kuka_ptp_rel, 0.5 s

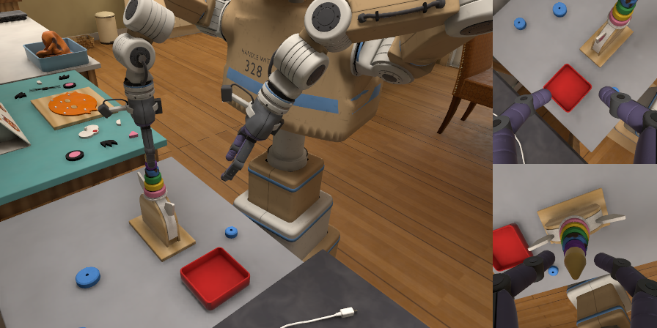R joints 119 -2 -117 74 -71 34 -75, 439 -92 245, 0 0 -100, -51 -86 0, 41, tips 0 -29 146, 0 28 146. L joints 135 36 -122 119 -41 13 -146, 418 138 309, 29 -41 -87, -81 -58 1, 50, tips 0 34 146, 0 -33 147. Torso joints 484. Base. Camera 858 548 704, -64 -54 -55, -65 76 1

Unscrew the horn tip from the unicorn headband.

R: PTP_REL {A1 -0.32, A2 0.11, A3 0.71, A4 -0.46, A5 -0.81, A6 -0.07, A7 58.77}
R: GRIP(41.1)
L: PTP_REL {A1 0.06, A2 0.00, A3 0.03, A4 -0.03, A5 -0.03, A6 0.09, A7 0.01}
L: GRIP(50.0)
